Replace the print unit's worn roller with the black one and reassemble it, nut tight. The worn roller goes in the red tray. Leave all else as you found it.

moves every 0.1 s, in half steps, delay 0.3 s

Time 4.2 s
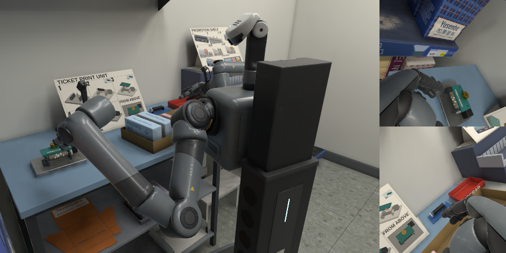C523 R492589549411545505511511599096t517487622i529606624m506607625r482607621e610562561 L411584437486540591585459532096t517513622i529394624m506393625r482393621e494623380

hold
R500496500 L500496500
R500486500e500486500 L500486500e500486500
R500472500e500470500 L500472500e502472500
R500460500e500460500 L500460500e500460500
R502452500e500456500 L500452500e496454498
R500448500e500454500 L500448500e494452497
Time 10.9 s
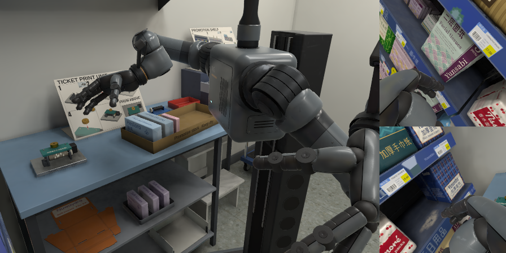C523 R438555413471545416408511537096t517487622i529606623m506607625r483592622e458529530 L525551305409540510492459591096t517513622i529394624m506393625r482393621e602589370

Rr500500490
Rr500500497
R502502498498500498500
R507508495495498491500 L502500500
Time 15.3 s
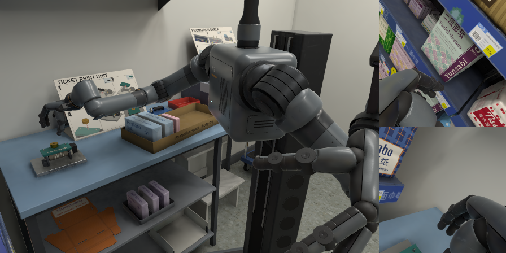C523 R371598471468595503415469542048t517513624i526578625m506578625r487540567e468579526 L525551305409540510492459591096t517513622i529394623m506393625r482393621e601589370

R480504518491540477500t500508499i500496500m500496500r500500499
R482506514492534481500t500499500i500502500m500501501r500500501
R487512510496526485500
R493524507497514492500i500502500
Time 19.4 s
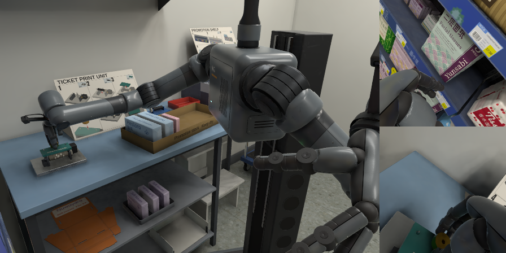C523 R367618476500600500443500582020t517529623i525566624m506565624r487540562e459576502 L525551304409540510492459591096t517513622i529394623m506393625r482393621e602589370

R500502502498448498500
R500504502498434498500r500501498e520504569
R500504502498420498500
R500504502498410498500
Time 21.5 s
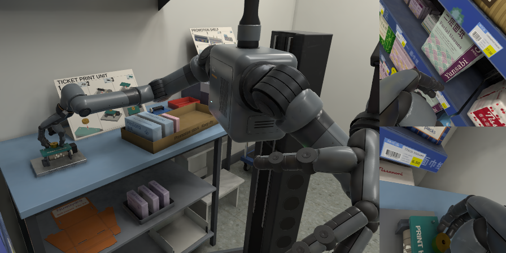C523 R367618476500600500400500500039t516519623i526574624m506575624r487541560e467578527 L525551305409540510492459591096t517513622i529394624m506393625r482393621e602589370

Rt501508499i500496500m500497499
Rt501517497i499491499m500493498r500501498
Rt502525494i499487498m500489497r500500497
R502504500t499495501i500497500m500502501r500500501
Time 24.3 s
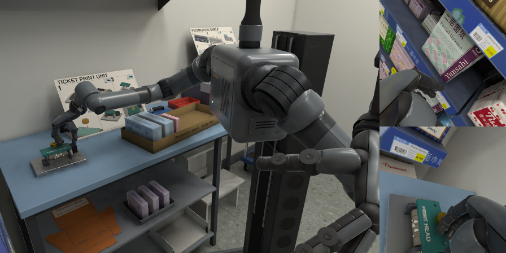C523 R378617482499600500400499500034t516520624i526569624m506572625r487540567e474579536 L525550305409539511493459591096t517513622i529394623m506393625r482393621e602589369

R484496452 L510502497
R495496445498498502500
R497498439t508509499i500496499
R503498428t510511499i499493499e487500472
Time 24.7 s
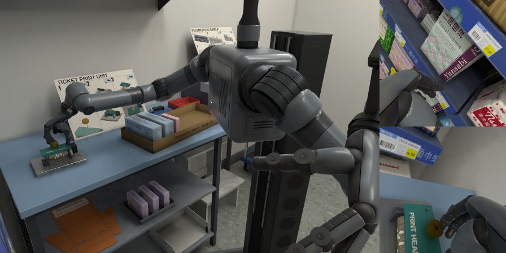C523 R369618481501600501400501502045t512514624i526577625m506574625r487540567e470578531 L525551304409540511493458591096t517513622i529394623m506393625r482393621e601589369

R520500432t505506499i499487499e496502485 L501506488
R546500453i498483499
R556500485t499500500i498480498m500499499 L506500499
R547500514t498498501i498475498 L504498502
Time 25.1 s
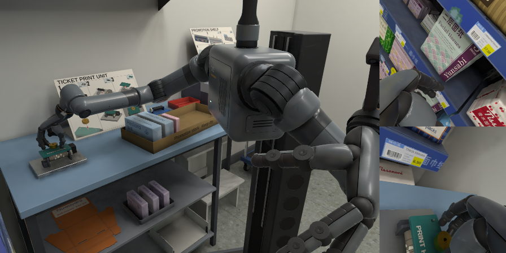C523 R368618474501600501400501504044t517520623i527586625m506574625r487540567e466578525 L524550305409540511493459591096t517513622i529394623m506393625r482393621e601589370

R530502538i499487498m500485497 L500498502
R520504555t498498501i499486498m500480497 L498498502
R514502568502504496500t499499500i499485498m500478496 L500498504
R508502569m500481496 L501496508
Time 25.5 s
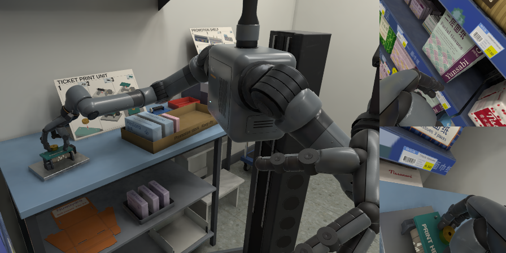C523 R375617469499600499400499500046t518521623i526578625m506589626r487540567e469580528 L526551304409540510492458591096t517513622i529394623m506393625r482393621e602589370

R497502556500504498500i498480497m500491498 L501496508
R473500523i499489498m500504502 L504498502
R455500491500500500500i501506501m500508502 L505502495
R462500461500498500500i501510502m500508502 L505504493
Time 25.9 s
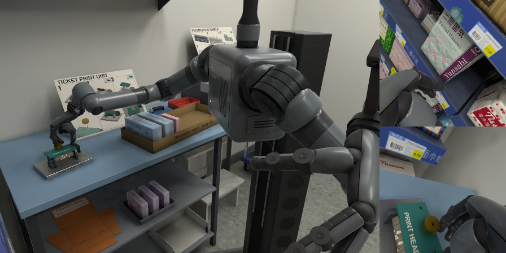C523 R376618482501600500400501502030t517520624i525568624m506566622r487540567e473579535 L524551305409540511492459591096t517513622i529394623m506393625r482393621e602589370

R482500451i501510502 L504502497
R496500449
R501498442t510504501 L502500498
R504498432498500502500t513505501 L501504492
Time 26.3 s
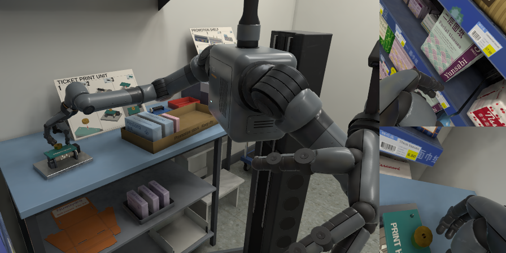C523 R369618481501600500400501501039t510517623i526570624m506573624r487540567e470578531 L524551304409540511493458591096t517513622i529394623m506393625r482393621e602589370

R516498431t519503502e492504483 L501506488
R534500468t510505500
R549502498t502501500 L497496506
R541502531t497499500i499485499 L499496508
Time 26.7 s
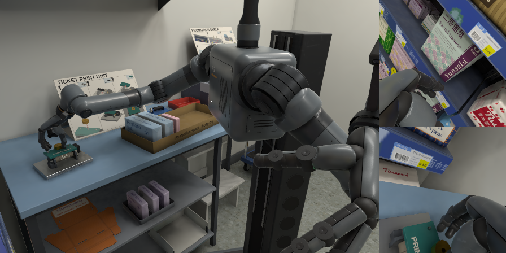C523 R370618470501600500400501500041t514517624i526577625m506574625r487540567e467578525 L525551304409540510492459591096t517513622i529394623m506393625r482393621e602589370

R524504549i499488498 L500498504
R515510560502504496500i498482498m500495499 L496500502
R511508562i499488498m500489498 L496498503
R505506563i499489499m500489498
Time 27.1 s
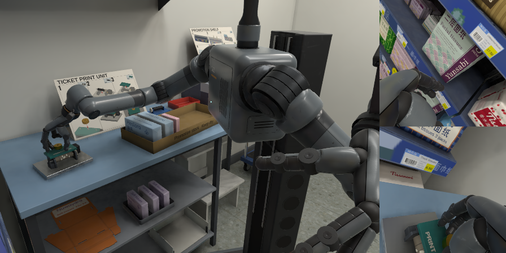C523 R376617469499600499400499499047t518520624i527586625m506581626r487540567e469580529 L526551304409540510492459591096t517513622i529394623m506393625r482393621e602589370

R494502548i499485498m500497499
R471500523t499500500i500495500m500501500 L506500501
R454500495i500503501 L502502496
R465502470i500505501 L500502496
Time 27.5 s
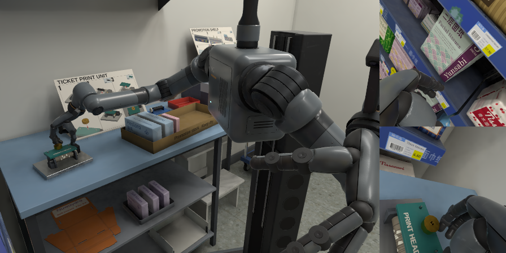C523 R376618482500600500400500502035t518520624i526571624m506572624r487540567e473579535 L524551305409540511492459591096t517513622i529394623m506393625r482393621e602589369

R481500459500498500500 L504500498
R482500464i500502500
R480500467t509504500 L502500498
R488502486t503501500
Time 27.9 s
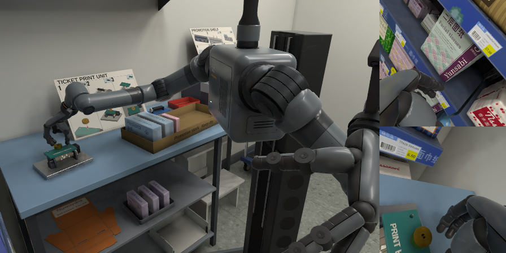C523 R369618481501600501400501502040t511517624i526573625m506573624r487540567e469578531 L524551305409540511493459591096t517513622i529394623m506393625r482393621e602589370

hold
Rt507507500
Rt508508499
R501498494t509509499
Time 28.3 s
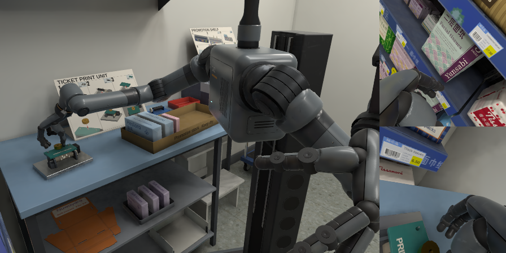C523 R366618476501600500400501501043t512514624i526574625m506574624r487540567e466577526 L525551305409540511492459591096t517513622i529394623m506393625r482393621e602589370

R509492493t509510499 L496502498
R517488490t510510500
R520488484t509510500e505498511
R519492480
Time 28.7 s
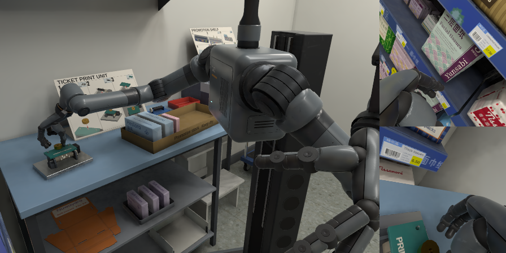C523 R367618476501600500400501500041t513516623i526574625m506574624r487540567e466577526 L525551305409540510492459591096t517513622i529394623m506393625r482393621e602589370

R517500480t507508499
R514508488t504507499 L498502498
Rt501504499 L496500502
R502502504t495496500
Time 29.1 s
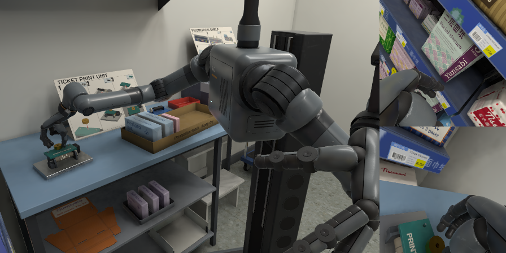C523 R371616473500600500400500500036t521521624i526574625m506574624r487540567e468578528 L526551305409540510492459591096t517513622i529394623m506393625r482393621e602589370

Rt494494501
R502498502t495494501 L500500498
R504500497
R512500487t499498500
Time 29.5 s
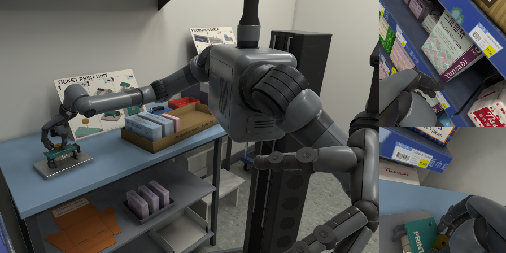C523 R372617473501600500400501501032t521525623i526574625m506574624r487540567e468579528 L525551305409540510492459591096t517513622i529394623m506393625r482393621e602589370

R517500476
R516500466
R521500462500500500500
R537500474m500494499 L504500498
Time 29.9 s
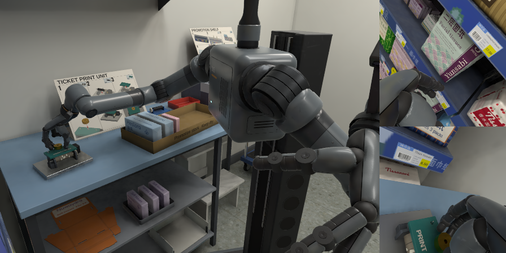C523 R374617471501600500400501501038t517520624i526574625m506575625r487540567e469579528 L525551304409540510492459591096t517513622i529394623m506393625r482393621e602589370

R547500496m500493499
R535500526
R517500546m500496499 L500498504
R503504557
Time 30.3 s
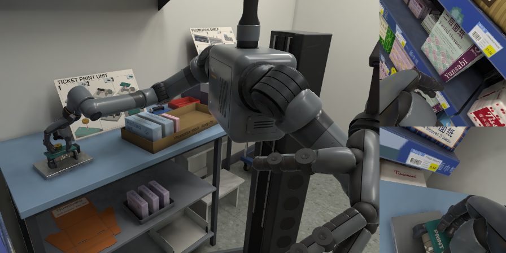C523 R380617465500600500400500501039t517519624i526574625m506576625r487540567e469581527 L525551304409540510492458591096t517513622i529394623m506393625r482393621e602589370

R497508558m500503501
R492508553m500505502e513488528
R480508546i500504501m500504502e502486516
R460506527i501507501m500503501e487488494
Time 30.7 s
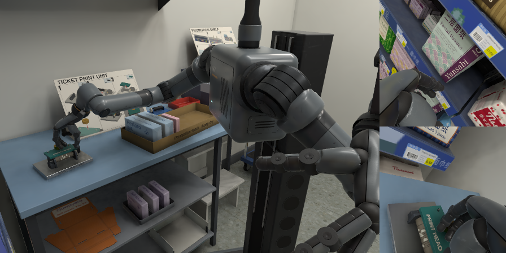C523 R384616473499600500400499500034t517519624i526572624m506568623r487540567e474581534 L526551304409540510492458591096t517513622i529394623m506393625r482393621e602589370

R451504502i501508501
R463502473i501506501 L498502498
R483500456 L502502496
R496498451
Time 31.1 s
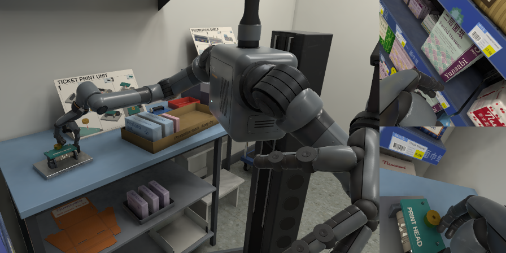C523 R378617481500600500400500501037t517519624i526573625m506574625r487540567e475579537 L525550305409540511493459591096t517513622i529394623m506393625r482393621e602589370

R504498454i500498500
R505498454i500497499
R517500460i500497499m500495498
R537500478m500493498
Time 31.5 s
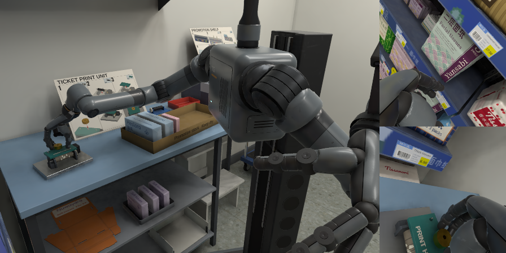C523 R374617472501600500400501502041t517519624i526578625m506577625r487540567e470579530 L525551304409540511492459591096t517513622i529394623m506393625r482393621e602589370

R546500502i500499500 L502500500
R535500528m500496499 L500498504
R517502546
R503504555
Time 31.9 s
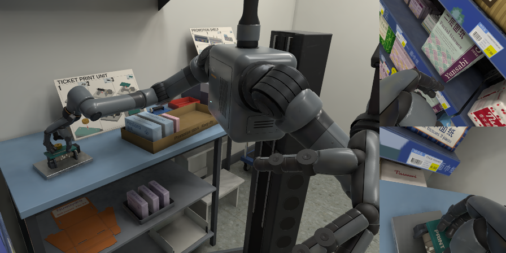C523 R380617465500600500400500501039t517519624i526575624m506574624r487540567e469581527 L525551304409540510492458591096t517513622i529394623m506393625r482393621e602589370

R495508556m500504502e514488532
R491510555m500507503
R480510548m500505502
R458508527i501507501
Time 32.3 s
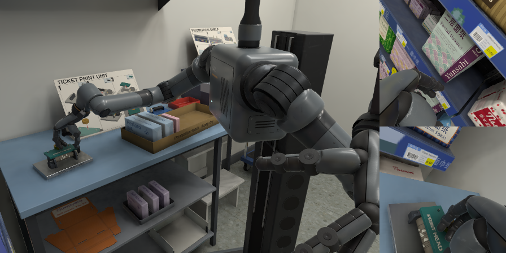C523 R384616473499600500400499500035t517519624i526573624m506568622r487540567e474582534 L526551304409540510492458591096t517513622i529394623m506393625r482393621e602589370

R451504502i501508501m500501500
R463502471 L498500498
R479498459i500502500
R482498464i500499500
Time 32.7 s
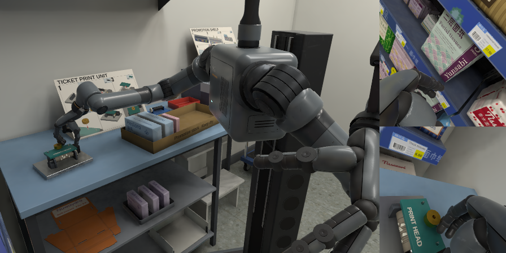C523 R378617481500600500400500501037t517519624i526573624m506574625r487540567e475579537 L525551305409540511493459591096t517513622i529394623m506393625r482393621e602589370

R483498478i500497500 L504500498
Ri500498500
Ri500498500 L498500502
hold
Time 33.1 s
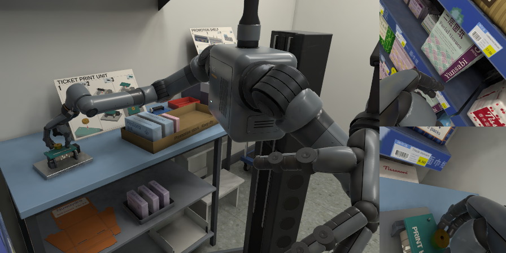C523 R373617473501600500400501501039t517519624i526576625m506574625r487540567e469579530 L525551304409540511492459591096t517513622i529394623m506393625r482393621e602589370

R502498504 L498500502
hold
R504500497 L500500500
R514500486
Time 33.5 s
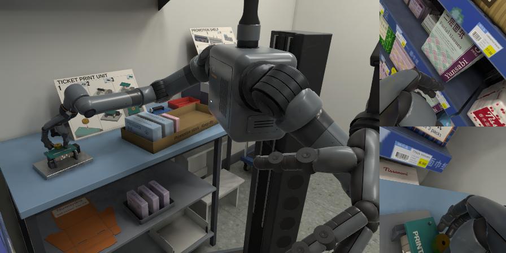C523 R372617473500600500400500501038t517519624i526574625m506574625r487540567e468579528 L525551305409540510492459591096t517513622i529394623m506393625r482393621e602589370

R519500474
R516498464
R521500462m500496499
R537500474m500493499 L502500498
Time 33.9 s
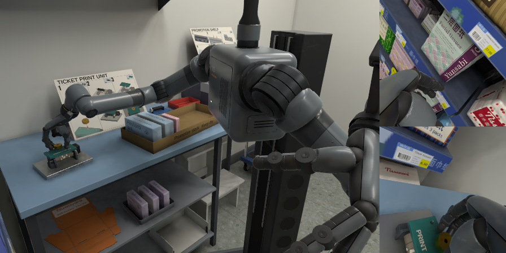C523 R374617471500600500400500501039t517519624i526574625m506576625r487540567e469579528 L525551305409540510492459591096t517513622i529394623m506393625r482393621e602589370

R547500498m500492498
R533500526m500494499
R517500544m500496499e520494537
R505504557e518490536
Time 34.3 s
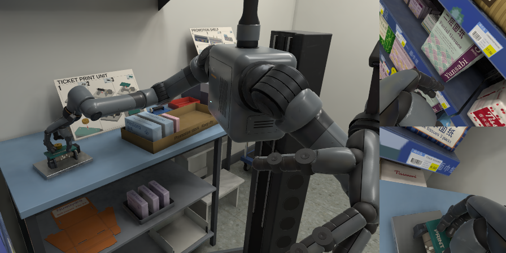C523 R380617465500600500400500501039t517519624i526574625m506575625r487540567e470581527 L525551304409540510492458591096t517513622i529394623m506393625r482393621e602589370

R497508558m500503501e516492532
R490510553m500505502
R479508544i500503500m500505501
R461506525i501507501 L496500500
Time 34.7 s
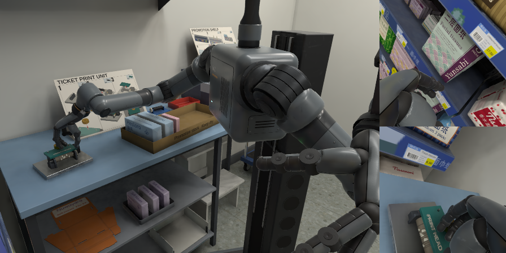C523 R384616473499600500400499500035t517519624i526573625m506568623r487540567e474581534 L526551304409540510492458591096t517513622i529394623m506393625r482393621e602589370

R453504502i501508501
R463502473i501509501 L498502498
R479500455
R495498445
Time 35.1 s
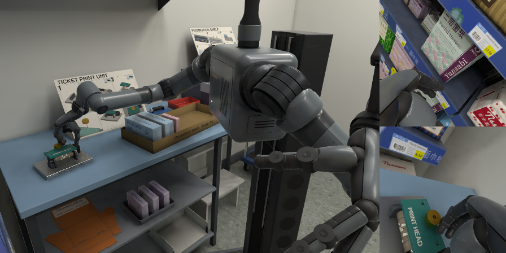C523 R379617481500600500400500501036t517519624i526571624m506574624r487540567e475579537 L525550305409540511493459591096t517513622i529394623m506393625r482393621e602589370

R502496448i500498500 L504500498
R506498452i500497500
R517500458i500497500m500494499
R537500478i500497500m500493499
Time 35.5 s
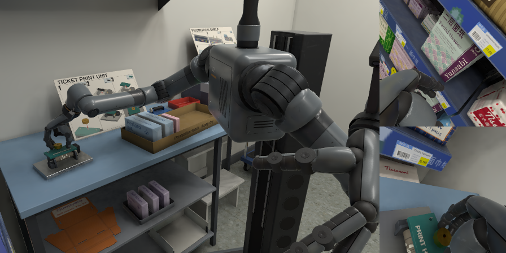C523 R375617472501600500400501502042t517519624i526578625m506577625r487540567e470580530 L525551304409540511492459591096t517513622i529394623m506393625r482393621e602589370

R546498502m500494499 L500500500
R533498528m500498500
R515502544m500499500e520492537 L498498504
R503506555
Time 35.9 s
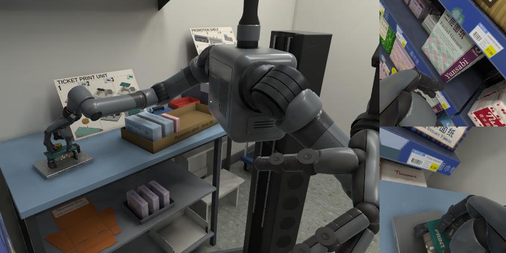C523 R380617465500600500400500501039t517519624i526575625m506574624r487540567e469581527 L525551304409540510492458591096t517513622i529394623m506393625r482393621e602589370

R497510560m500505502
R489512557m500507502 L494498503
R480510548m500505501
R461508525i501506501m500502500 L498500500
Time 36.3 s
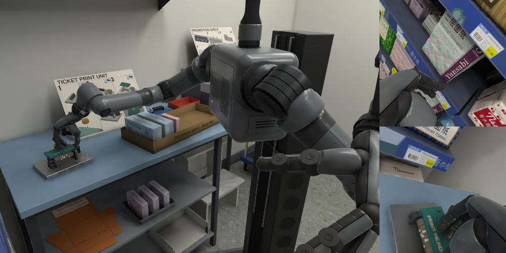C523 R384616472499600500400499500035t517519624i526574625m506568623r487540567e474581534 L526551304409540510492458591096t517513622i529394623m506393625r482393621e602589370

R452504500i501507501m500500499
R463500471m500499500 L500502498
R483498456
R496498447 L504500498
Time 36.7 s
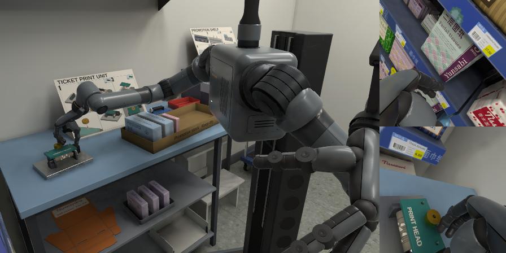C523 R378617481500600500400500501038t517519624i526573625m506575625r487540567e475579537 L525551305409540511493459591096t517513622i529394623m506393625r482393621e602589370

R502498448i500497499
R506498452i500496499
R517500458500498500500m500495499
R537500478m500493498
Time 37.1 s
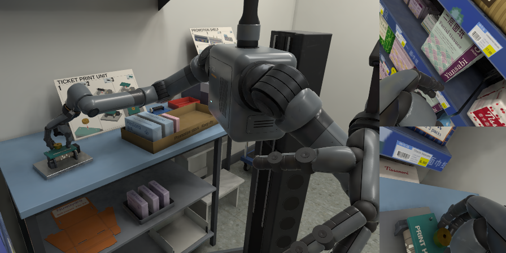C523 R375617472501600500400501502041t517519624i526577625m506577625r487540567e470579530 L525551305409540511492459591096t517513622i529394623m506393625r482393621e602589370

R546500502m500495498 L500500500
R533500528m500498499e522500537
R515500544m500499500
R505506557
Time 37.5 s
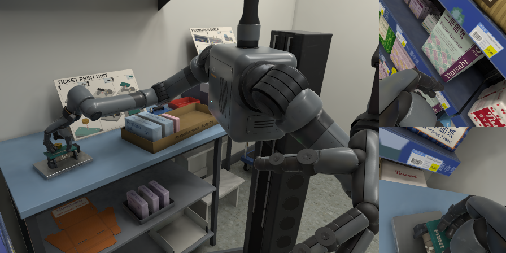C523 R380617465500600500400500501038t517519624i526575624m506574624r487540567e469581527 L525551304409540510492458591096t517513622i529394623m506393625r482393621e602589370

R497510562m500505502 L495498505
R491512557m500507503
R480510548i500502501m500505502
R459508523i500506501m500501500
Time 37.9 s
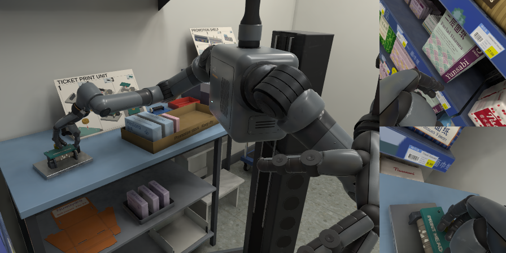C523 R384615472499600500400499500036t517519624i526574624m506568623r487540567e474581534 L526551304409540510492458591096t517513622i529394623m506393625r482393621e602589370

R452504500
R465500472i500505501 L500500498
R479498459 L504500497
R480500461
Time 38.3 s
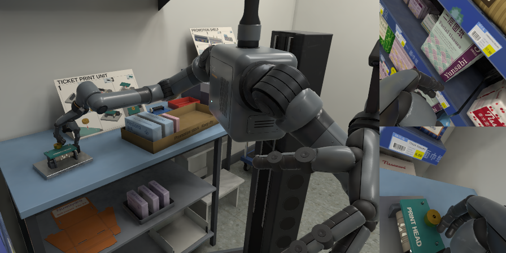C523 R378617481500600500400500501038t517519624i526573624m506575625r487540567e475580537 L525551305409540511493459591096t517513622i529394623m506393625r482393621e602589370

R481502474i500498500
Ri500498499
Ri500498499
R500500504 L498498504
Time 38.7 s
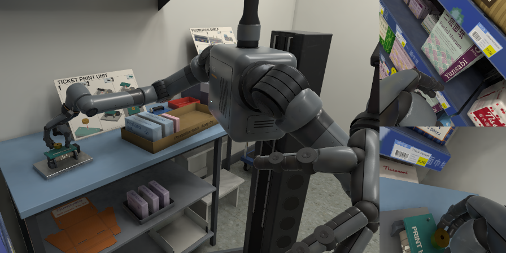C523 R373617474501600500400501501040t517519624i526577625m506574624r487540567e469579529 L525551304409540511492459591096t517513622i529394623m506393625r482393621e602589370

R502500504i500499500
L498500500
R504500497
R514496488
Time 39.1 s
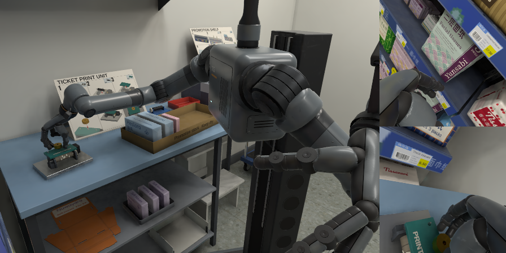C523 R372617473500600500400500501038t517519624i526575624m506574624r487540567e468579528 L525551305409540510492459591096t517513622i529394623m506393625r482393621e602589370

R519496476
R516498466
R521500462
R537500474m500494499e509506509
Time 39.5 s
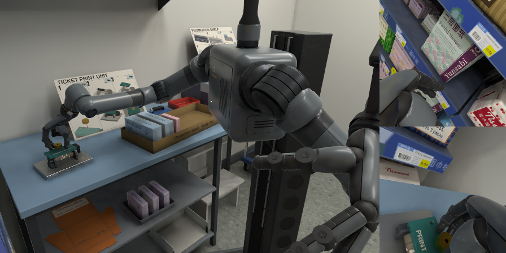C523 R374617471500600500400500501039t517519624i526574625m506576625r487540567e469579528 L525551305409540510492459591096t517513622i529394623m506393625r482393621e602589370

R547500498m500492499 L504500498
R535498526
R517500544m500494499 L502498504
R505506557
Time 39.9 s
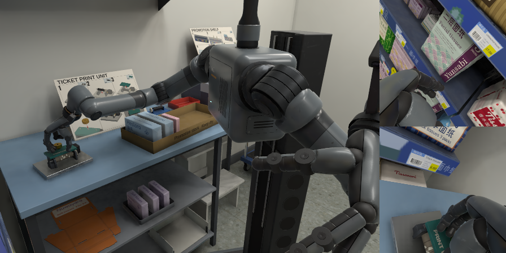C523 R380617465500600500400500500039t517519624i526574625m506576625r487540567e469581527 L525551304409540511492458591096t517513622i529394623m506393625r482393621e602589370

R497510558m500502501
R492510553m500505502
R480510548m500504501
R460508527i501506501
